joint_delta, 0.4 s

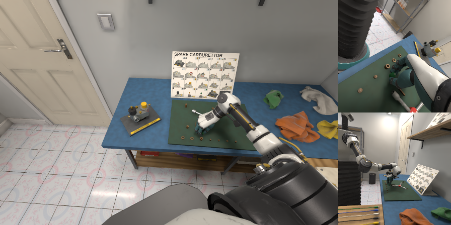R joints 4 48 88 87 -86 -82, 366 -391 27, 1 5 -100, 17 98 5, 12, tips 15 33 125, 23 61 126, 6 61 125, -10 40 66, -21 40 59. Torso joints 395. Base. Head -26 49. Camera 67 -40 694, 58 -28 -76, -43 -90 0

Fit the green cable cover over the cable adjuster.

R500500500500500500488t501506498i500495499m500498500r500500498l500500499 B500500500 E501500
